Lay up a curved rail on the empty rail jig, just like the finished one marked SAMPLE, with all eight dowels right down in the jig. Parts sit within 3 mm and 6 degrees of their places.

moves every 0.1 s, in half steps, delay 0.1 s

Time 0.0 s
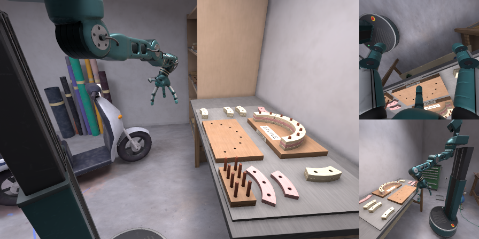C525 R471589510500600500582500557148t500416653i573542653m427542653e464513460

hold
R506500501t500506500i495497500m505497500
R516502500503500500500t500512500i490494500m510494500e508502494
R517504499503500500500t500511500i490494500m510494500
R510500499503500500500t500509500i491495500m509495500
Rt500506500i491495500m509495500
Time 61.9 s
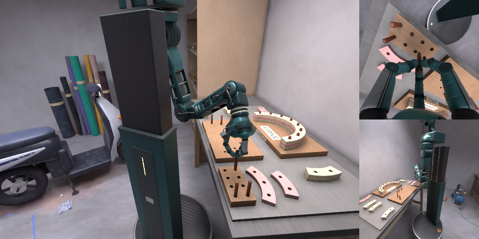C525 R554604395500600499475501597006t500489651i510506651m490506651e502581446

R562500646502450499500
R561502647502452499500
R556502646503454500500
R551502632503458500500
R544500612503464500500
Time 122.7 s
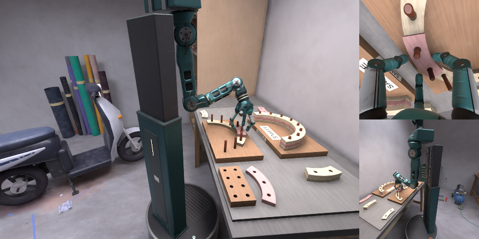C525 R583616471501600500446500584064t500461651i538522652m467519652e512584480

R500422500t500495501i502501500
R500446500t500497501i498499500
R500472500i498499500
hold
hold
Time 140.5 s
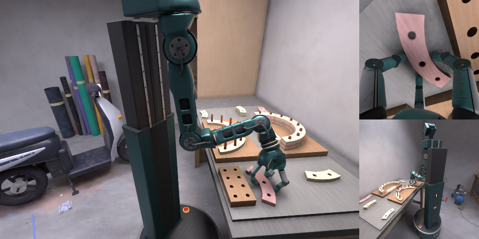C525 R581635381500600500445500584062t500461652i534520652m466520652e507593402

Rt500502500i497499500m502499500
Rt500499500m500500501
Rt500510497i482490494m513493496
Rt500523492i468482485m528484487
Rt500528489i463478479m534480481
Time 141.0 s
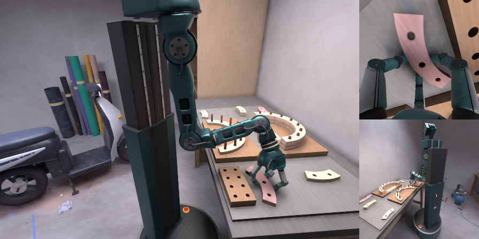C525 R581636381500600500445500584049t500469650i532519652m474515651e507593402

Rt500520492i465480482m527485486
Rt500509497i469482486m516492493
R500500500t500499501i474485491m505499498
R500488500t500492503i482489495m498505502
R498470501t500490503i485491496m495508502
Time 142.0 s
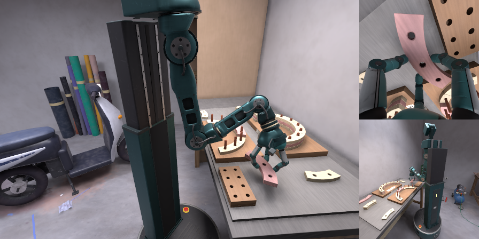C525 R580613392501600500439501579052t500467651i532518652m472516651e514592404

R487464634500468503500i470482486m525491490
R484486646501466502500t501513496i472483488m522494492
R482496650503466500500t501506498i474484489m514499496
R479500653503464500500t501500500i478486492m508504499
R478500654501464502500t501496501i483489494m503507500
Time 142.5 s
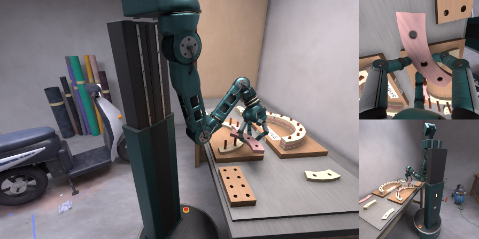C525 R575608430501600499418501557045t500473650i535520653m478513650e516591413

R479500656501464502500t501495502i486491496m500507501
R477500657501466502500t501495501i488492496m498506501
R476500658503466500500t501500500i487491496m502505500
R475500657503464500500t501505498i481487492m508501498
R473500655503464500500t501511496i477485490m516497495
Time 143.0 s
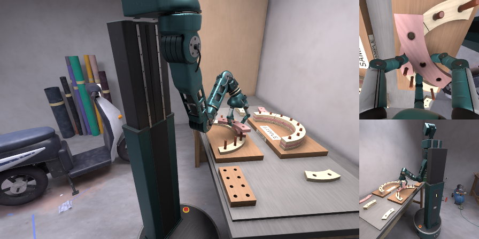C525 R569608471500600499404501527052t500466651i532519652m473516651e520586431

R472500651503466500500t501513496i475484489m518496494
R474500634503470500500t501512496i474483488m518496494
R477500610503476500500i476485490m518497494
R483500574503484500500t501509497i478485491m516498495
R492500540503490500500t501508498i479486492m515499496
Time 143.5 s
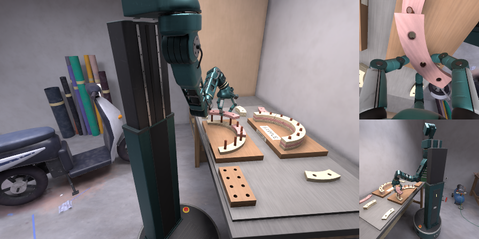C525 R563608502500600499400500504049t500469651i533519652m474515651e521579447

R496498517t501507498i479486492m514500496
R498498504t501507498i480486492m513501496
Rt501506498i480487492m512501497
Ri481487493m511502498
R500502500t501505499i482487493m511503498
R501508502t501505499i482487493m511503498
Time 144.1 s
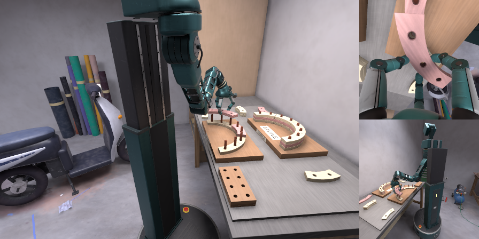C525 R562608505500600500400500502050t500468651i533519652m474515651e520577450

R502514499500502500500i482488493m511503497
R502516499t501505498i482488493m510503497
R500518500t501504499i483488494m510503498
R498522501t501504499i484488494m509503498
R498526501t501505498i482487493m511502498
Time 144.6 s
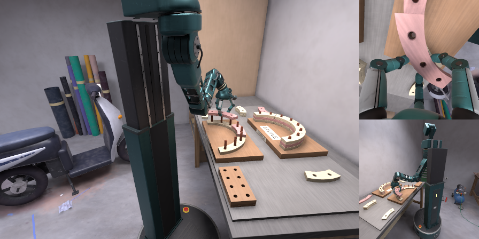C525 R562612505500600500400500503050t500468651i533519652m474515651e520577449

R498532501t501506498i482487493m511502498
R500538500t501505498i482487493m511503498
R502536499t501506498i481487492m512503497
R502530499t501505498i481487492m512503497
R500520497t501506498i481487492m512503497
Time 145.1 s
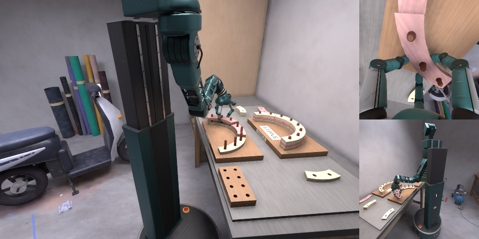C525 R562621505500600500400500502050t500468651i533519652m474515651e519579446

R499512498t501506498i480486492m512503497
Rt501507498i478485491m514502497
Rt501507498i479485491m514502496
Rt501507498i479485491m514503496
Rt501507498i479485491m514503496
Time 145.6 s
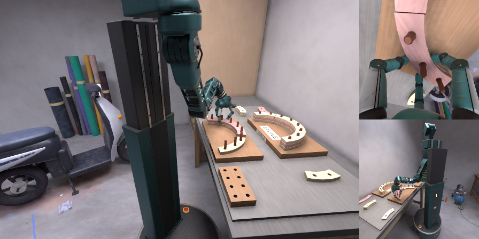C525 R562624505500600500400500502050t500468651i533519652m474515651e519579446

Rt501505499i484489494m510502498
R500500500t500502500i494496499m503501500
R500498500t500499500i501500500m499500500
Rt500499500m499501500
R500496500t500498500i501500500m498501500
R500482500t500497500i501501500m498501500
R500464500t500493500i504502500m493504500
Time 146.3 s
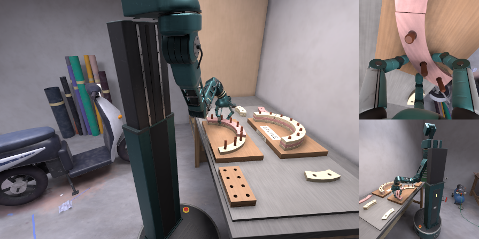C525 R562622505500600500400500502055t500466651i535520652m472516651e519579446

R502442499t500491501i506504500m491505501
R505432493t500492501i504502500m492505501
R516450476498504501500i501500500
R533476452498506501500m497502500
R556492417500508500500m498501500
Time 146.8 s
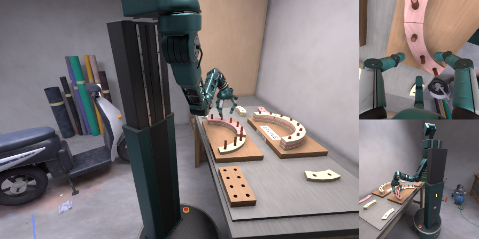C525 R566609500500600500400500505072t500456652i540523652m463522652e522578446

R574500389500512500500t500499500
R585500371500514500500
R590500365500514500500
R592500363498514501500
R592500363497514500500
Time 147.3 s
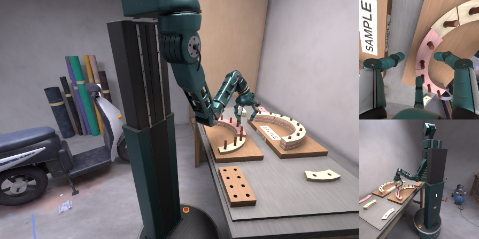C525 R586609470499600501401499516073t500456652i539523652m461522652e527583433

R591500362499516498500
R591500362499516498500
R592500361499516498500
R591500362499514498500
R590502365499514498500
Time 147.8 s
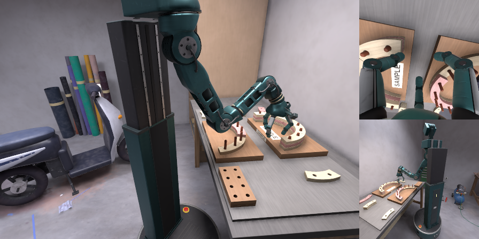C525 R613609429499600501405499531073t500455652i539523652m461522652e541582416

R590510365499514498500
R589532366499514498500
R587554370499514498500
R574570389499512498500
R559574412499510496500
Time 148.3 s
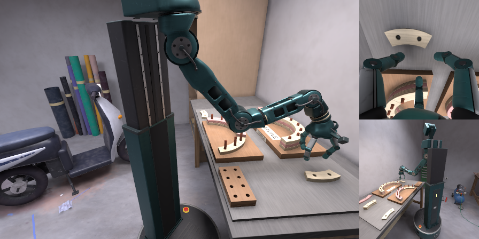C525 R634618396498600500409498542073t500455652i539523652m461522652e553575405

R537558448499506496500
R519536476
R506516495
R501506502499502498500
hold
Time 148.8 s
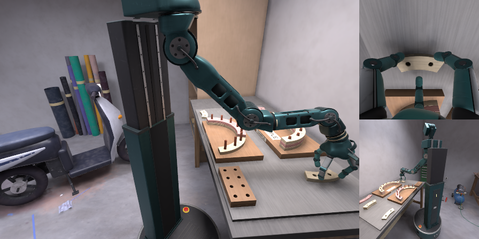C525 R641629386500600500411500545073t500455652i539523652m461522652e560569398

hold
hold
R498510501
R497520503500502500500
R498526501
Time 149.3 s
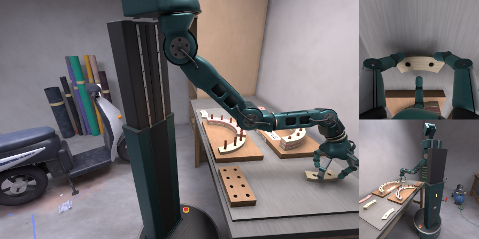C525 R641630386500600500411500546073t500455652i539523652m461522652e560569399

R500528500500502500500t500502500i498499500m502499500
R500522500t500508500i493496500m507496500
R500514500t500501500i499499500m501499500
Rt500509498i487493497m512493497
Rt500502500i498499500m501499500
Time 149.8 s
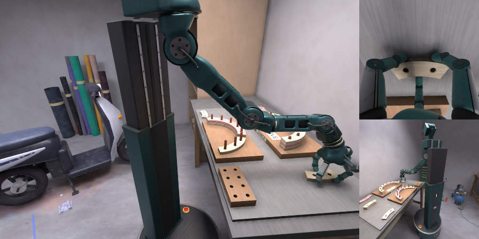C525 R641636386500600500412500547062t500460652i534520652m466519652e560569399

Rt500504501i496498501m503498501
R500500500t500505499i492495498m509495498
Rt500519494i474485489m526485489
Rt500531486i462478477m539478477
Rt500525489i469482482m537478478
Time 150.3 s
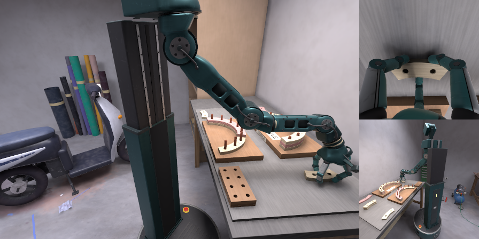C525 R641636386500600500412500547049t500469650i526515650m467519652e560569399

Rt500513495i480489490m534481484
Rt500500501i491497497m529483489
R500494500t500494503i498502501m522487494
R497484500500502500500t500492503i501506502m519489495
R493464504500508500500t499492502i503508502m515492496
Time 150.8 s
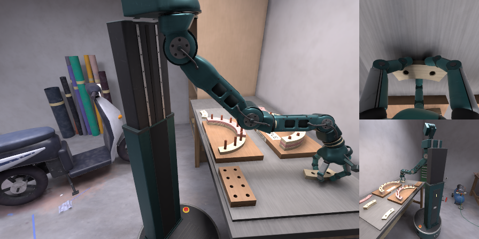C525 R641634386500600500412500547047t500471650i522513650m465520652e560569399

R486444509500516500500i503507501m512493497
R475426513500526500500i499505500m512493497
R464416519500538500500t499506498i491500497m519489493
R451412528500550500500t499513496i481495493m525485489
R440414534500558503500t499515495i479494492m527484487
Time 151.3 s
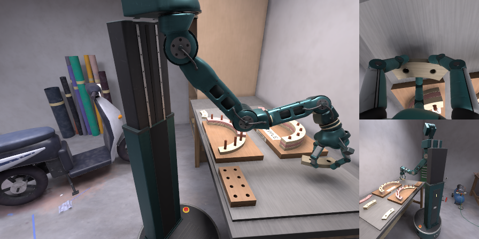C525 R634617389501600500426501567052t500466651i528516651m468518652e556573402

R432424541500562503500i480495493
R432438546500564500500t499510497i482497494m524485490
R450458555505566491500t499507498i484499495m523486491
R474474566510566478500t499505498i486500496m521487491
R514482582522566458500t499504499i488501497m520488492
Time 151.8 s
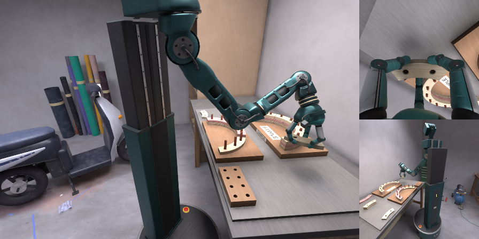C525 R619600404511599502481500598049t500470650i526515650m467519652e553575411

R548484598535564439500t499504499i489502498m520488493
R556478614548560439500t499503499i489503498m520488493
R547474625559556446500t499503499i489503498m519489493
R528472636566550458500t499503499i489503498
R510474643572544471500t499503499i489503498
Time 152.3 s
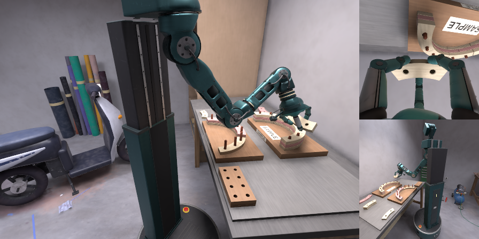C525 R631595432560578520522460589050t500469651i526515651m467519652e548577418

R487478646575540487500t499503499i489503498
R468484646575534500500t499503499i489503497
R449490642572530515500t499503499i489503497
R434494639569528526500t499503499i489503498
R417500632562528540500t499504499i489503498m520488493
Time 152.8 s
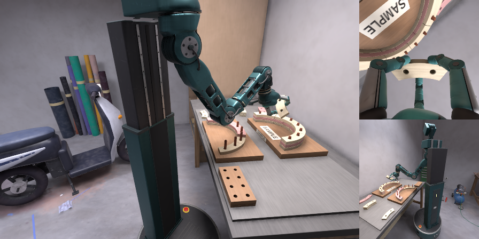C525 R624589471573556540546418534050t500469651i526515651m467519652e543578426

R404508622555528550500t499504499i488503498m521488492
R392512608544530559500t499504499i488503497
R384518592532534567500t499504499i489503497m520488492
R374526571517540574500t499503499i489503498m519489493
R366534552504546580500t499503499i490503498
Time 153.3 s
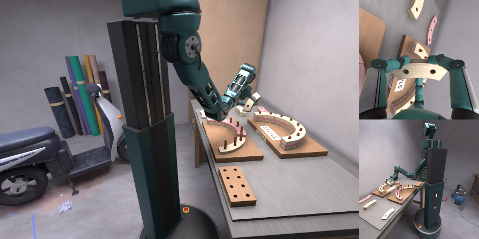C525 R592594502550576542586454479050t500469651i526515651m467519652e537578436

R359546524485554582500t499503499i490503498
R358554501469558581500t499503499i490503498
R377550493461556569500t499503499i490503498
R406538500464554551500t499503499i489503498
R447522518479546528500t499503499i489503498
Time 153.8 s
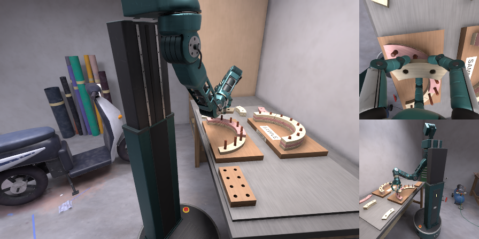C525 R560606503508599507581498441050t500469651i526515651m467519652e533577442

R479510531493534511500t499503499i489503498
R495502528500522503500t499503499i489503498
R498500517500512500500t499503499i489503498
Rt499503499i490503498
Rt499503499i490503497
